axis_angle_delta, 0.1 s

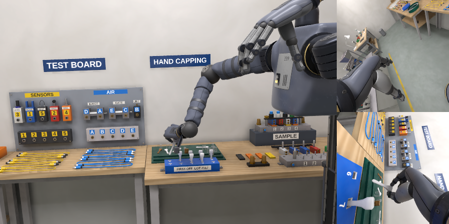R 471 -481 103, -17 -76 -62, 86 -43 28, 7, tips 15 31 124, 16 60 125, 6 44 67, -10 42 59, -22 41 54. L 291 365 485, 0 0 -100, -100 0 0, 96, tips 15 12 123, 21 -106 124, 4 -106 125, -13 -107 122, -28 -104 102. Base. Camera 519 995 505, -2 -99 -17, -100 2 -4

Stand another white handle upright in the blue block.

right position: 0.9 3.1 0.7; rotation: -0.55 0.58 0.61 9.9; gripper: 0.0; thumb: 0.0 0.5 -0.1; index: 0.1 -0.4 -0.1; middle: 0.0 0.0 -0.1; ring: 0.0 0.0 0.0; little: 0.0 0.0 0.0
left position: 0.0 0.0 0.0; rotation: -0.96 0.13 0.24 0.1
base: 0.0 0.0 0.0
